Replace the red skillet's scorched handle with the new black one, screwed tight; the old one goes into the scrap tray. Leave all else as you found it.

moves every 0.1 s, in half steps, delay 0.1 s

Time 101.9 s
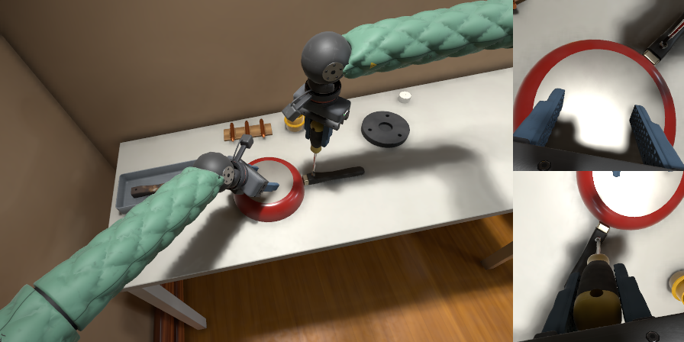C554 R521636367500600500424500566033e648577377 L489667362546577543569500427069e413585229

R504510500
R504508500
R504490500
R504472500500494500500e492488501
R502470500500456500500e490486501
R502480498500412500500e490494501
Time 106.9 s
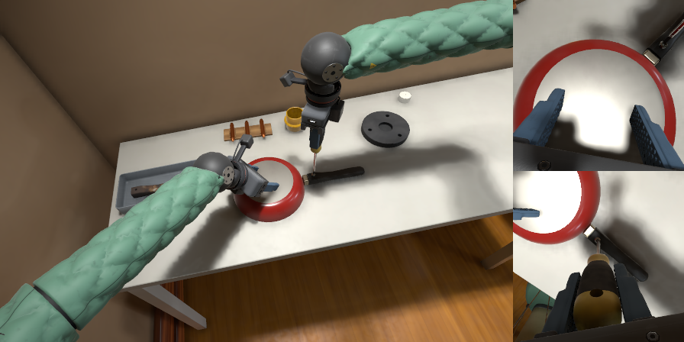C554 R521637367500600500543500590033e647577377 L489667362546578543569500427069e413584229

R504496500 L504498500500500500500
hold
hold
L502498498
hold
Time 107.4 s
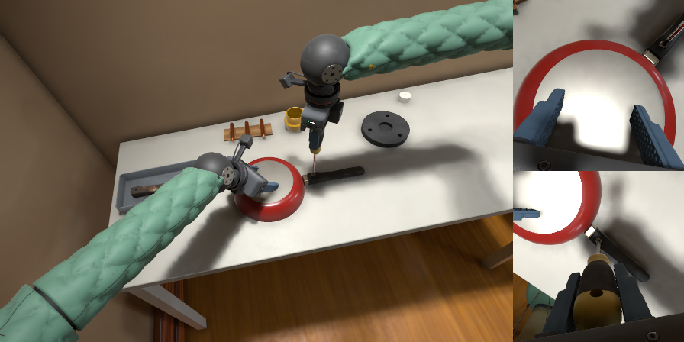C554 R521637367500600500543500590033e647577377 L489667362546577544569500427069e413584229

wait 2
L504500498
L504502500
L504506500
R504496500500500500500
L504508500
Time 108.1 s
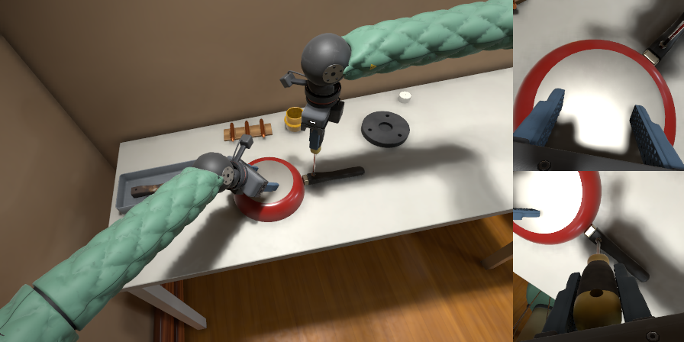C554 R521636367500600500543500590033e648577377 L488667362546577544569500427069e413585229

hold
hold
R502504500
R500508500500508500500
R502506502500546498500
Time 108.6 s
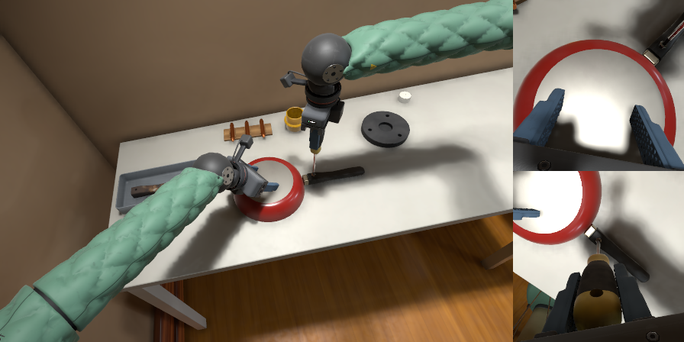C554 R521637367500600500545500589033e647577377 L488667362546577544569500427069e413585229

R502504502500588500500
R504504502502612500500
R504504500502616500500
R504504500502620500500e490510499
R504504500502616500500 Le505508514
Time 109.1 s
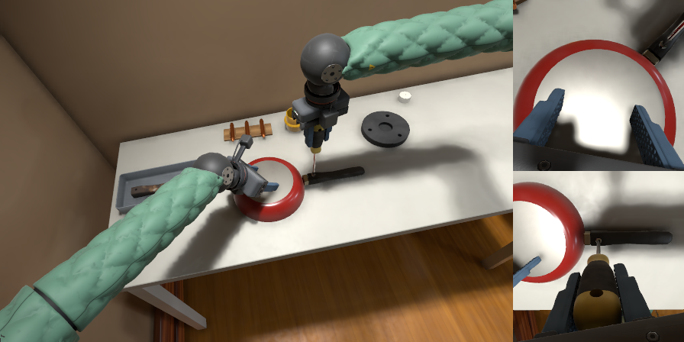C554 R521637367500600500598500520033e647579377 L488667362546577544569500427069e413584229

R504504500500618500500e494504500
R504504500500616500500 L504510498
R504506500500616500500
R504506500502618500500
R504506500502618500500
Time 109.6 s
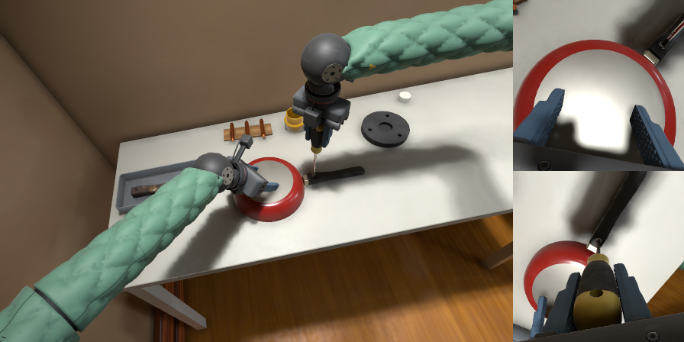C554 R521637367500600499566499425033e647579377 L488667362546577544569500427069e413586229

R504506500502616500500
R504506500502618500500
R504506500502618500500
R502506500502620500500
R502506500502620500500e490510499
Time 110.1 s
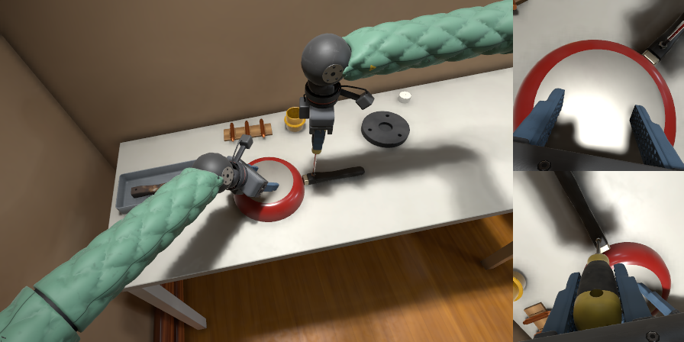C554 R521637367500600499470499405033e647581377 L488667362546577544569500427069e413586229

R502506500502618500500
R504506500502616500500
R504506500502616500500
R504506500502618500500e490510499
R502506500502618500500
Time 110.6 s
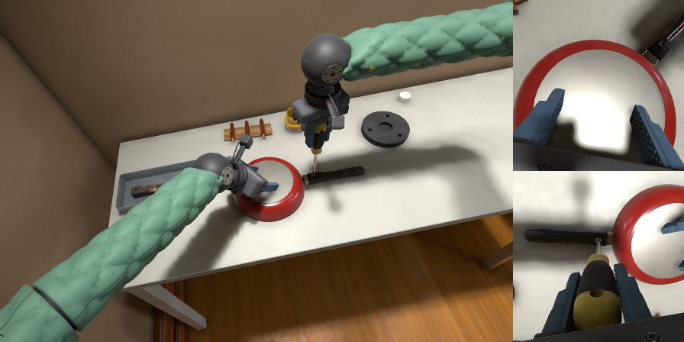C554 R521637367500600499402500479033e647582377 L488667362547577544569500427069e413584229

R502506500502616500500
R502506500502616500500
R502504500500608500500e494508500
R502494500500570500500
R504484500502520500500
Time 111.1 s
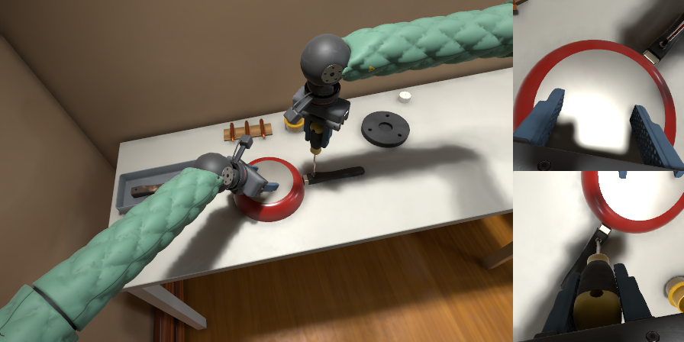C554 R521637367500600499423501564033e647582377 L488667362547577544569500427069e413585229

R504482498502460500500
R504488498500412500500
R504496498500386500500
R502498500500386500500
R504498500500384500500
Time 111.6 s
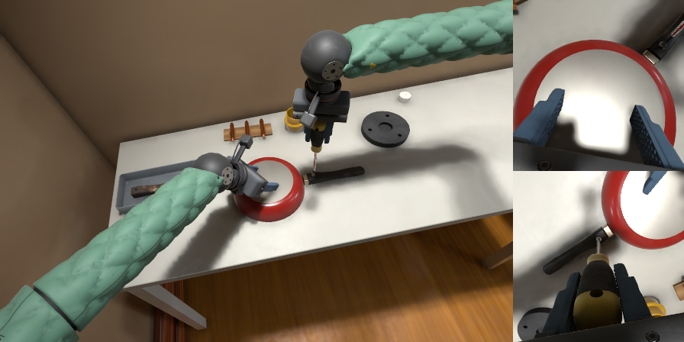C554 R521635367501600500400501499033e647581377 L488667362547577544569500427069e413585229

R504498500500384500500
R504498500500384500500e496496500
R502498500498384500500
R502496500498382500500
R502500498500384500500
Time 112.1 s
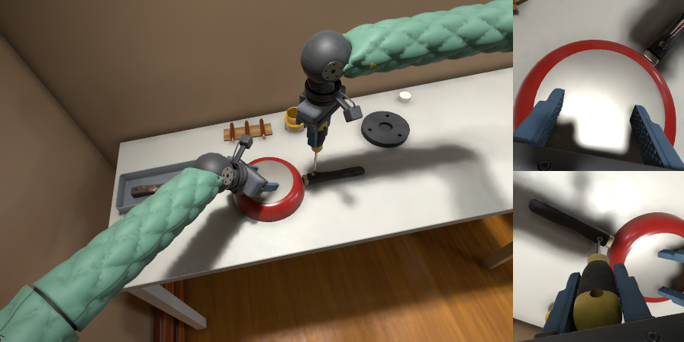C554 R521635367501600500449500414033e647580377 L488667362547577544569500427069e413585229

R504500500500384502500
R504500500500384500500
R502498500498384500500e492498499
R502498498500384500500 Le507510517
R502496500500382500500
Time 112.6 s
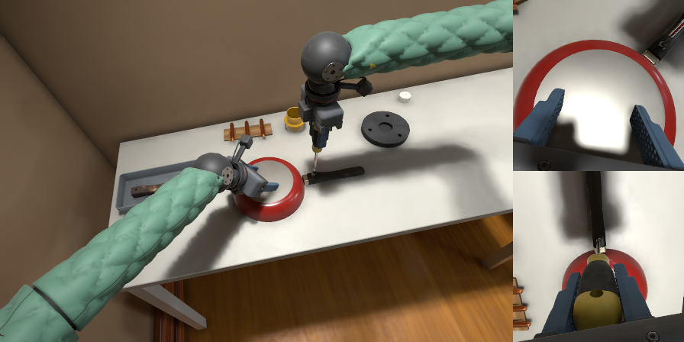C554 R521635367500600500549500413033e647578377 L488667362546577544569500427069e413584229

R504502500500384500500
R500494502498384500500e492496501
R502498498500384500500 Le505510514
R502498498500380500500
R502494500500382500500
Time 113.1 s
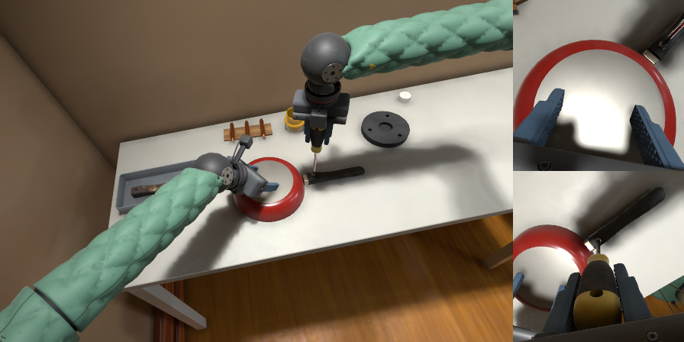C554 R521635367500600500600500499033e647577377 L488667362546577544569500427070e413584229

R504504498500386500500
R502498500500384500500
R502498500500382500500
R502498498500390500500
R502504498500428500500
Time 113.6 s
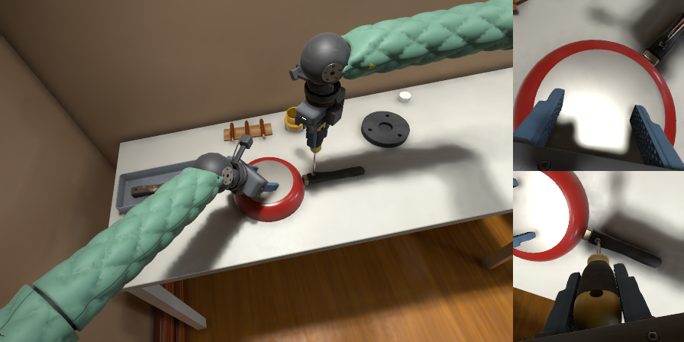C554 R521636367500600500554500584033e647578377 L488667362547577544569500427070e413584229

R502510498500480500500
R502510500500542500500
R504506502500588500500
R504506502500612500500
R504506500502618500500
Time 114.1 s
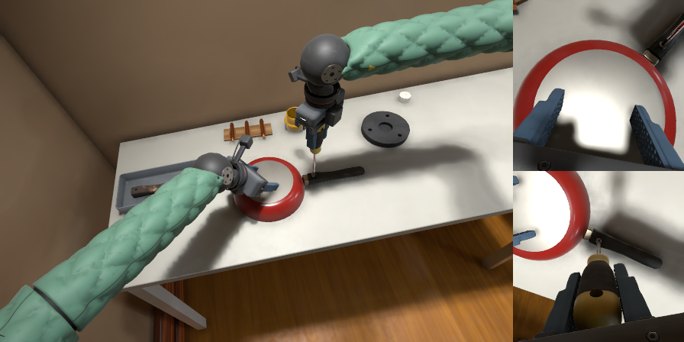C554 R521637367500600499582500558033e647579377 L488667362547577544569500427070e413585229

R504506500502618500500e490510499
R504506500502620500500 Le505514512
R504506502500618500500e494506500
R504506500500620500500 Le505516514
R504506500502622500500e490514499
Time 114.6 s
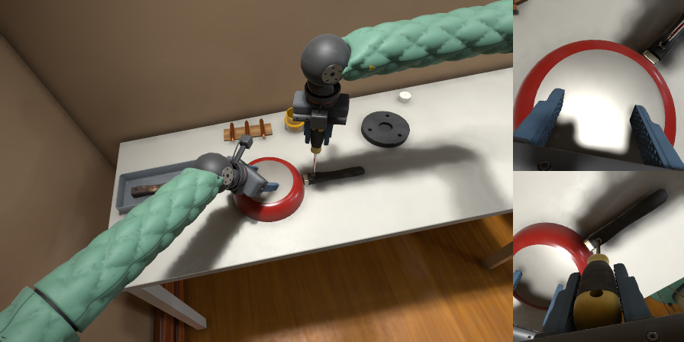C554 R521637367500600499591500460033e647579377 L488667362547577544569500427069e413586228

R504506500502620500500
R504506500500616500500
R504506500500618500500e496510500
R504506498502620500500
R502506498502620500500
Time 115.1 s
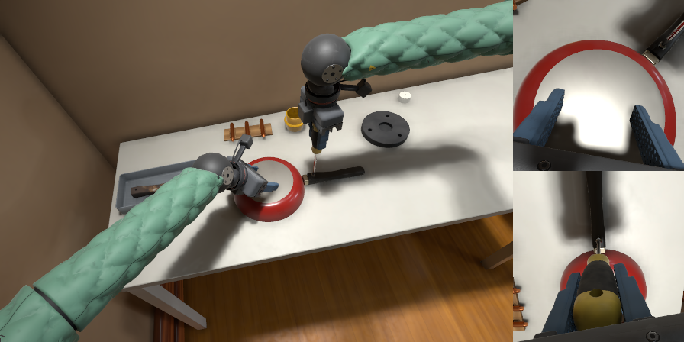C554 R521637367500600500511500401033e647581377 L488667362547577544569500427069e413585229

R502506500502620500500
R502506500500618500500
R504508500502618502500
R504508500502618500500
R502508500502618500500e492512499
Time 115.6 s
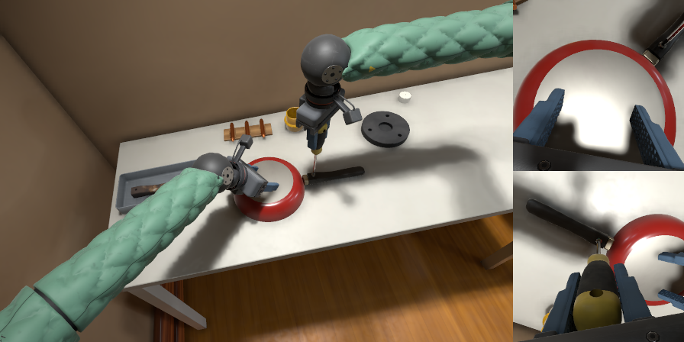C554 R521637367500600499419500441033e647583377 L488667362547577544569500427069e413585229

R502508500502618500500e492512499
R502508500502618500500e490512499
R502508500502618500500e490518499
R502508500502620500500e490516499
R504508500502610500500e492516499
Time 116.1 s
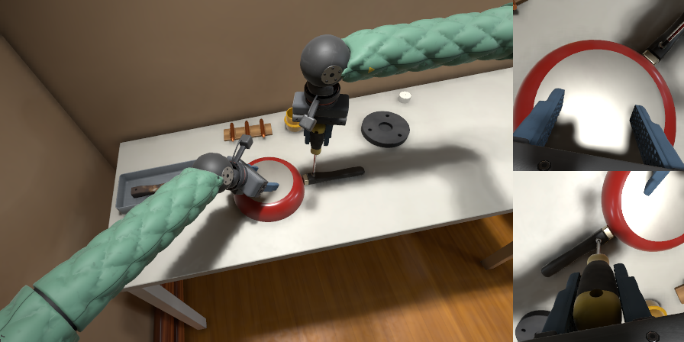C554 R521637367500600500408501539033e647584377 L488667362547577544569500427069e413585229

R504508500502572500500e492514499
Re492512499
R504508502500506500500
hold
R504504500
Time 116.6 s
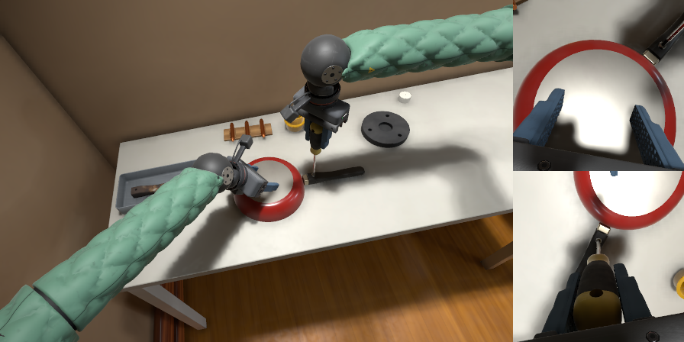C554 R521637367500600499425501566033e647585376 L488667362547577544569500427069e413584229

R502494500
R502484500502492500500
R502482500502454500500
R504488498502412500500
R504496498500388500500
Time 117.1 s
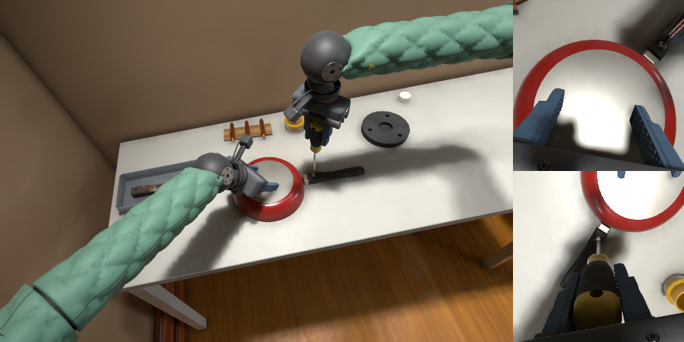C554 R521636367500600500408500540033e647584377 L488667362547577544569500427069e413584229

R504496500500384500500
R504496500500384500500e494494500
R504498500500384500500
R504498500498386500500
R502500500498382500500
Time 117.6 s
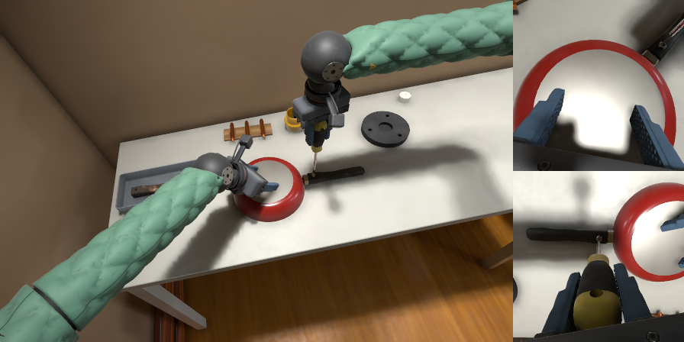C554 R521636367501600500419500442033e647582377 L488667362547577544569500427069e413585229

R502500500500382500500
R502500500500382500500
R502498500500382500500e496498500
R502498500500384502500
R502498500500382502500
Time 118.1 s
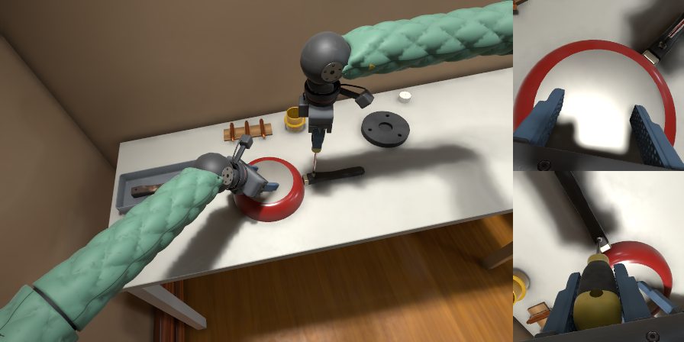C554 R521636367500600500510500400033e647581377 L488667362547577544569500427069e413585229

R502498500500384500500
R502498500500382500500
R502498500500382500500e492494501
R502498500500384500500 Le505510514
R502496500500384500500e488504499
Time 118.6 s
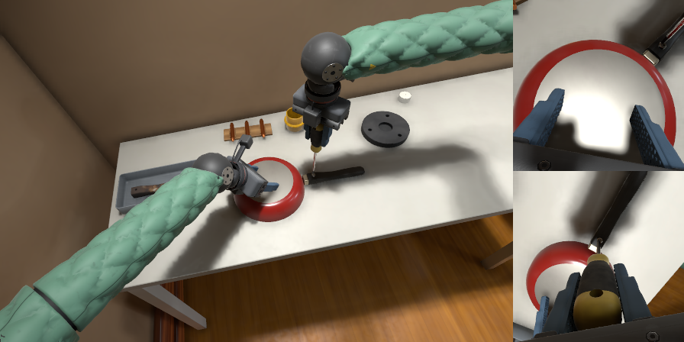C554 R521636367500600500591500458033e647579377 L488667362547577544569500427069e412585228

R502496498500384500500
R504504498500384498500
R502500500500386500500
R502496498500384500500
R502498498500384500500
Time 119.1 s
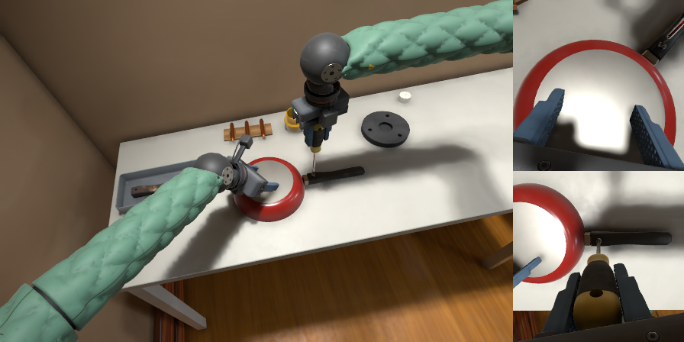C554 R521637367500600500583500556033e647580377 L488667362547577544569500427069e413584229

R502498498500390500500
R502504498500430500500
R502508500500480500500
R502508500500542500500e494504500
R504506502502590500500
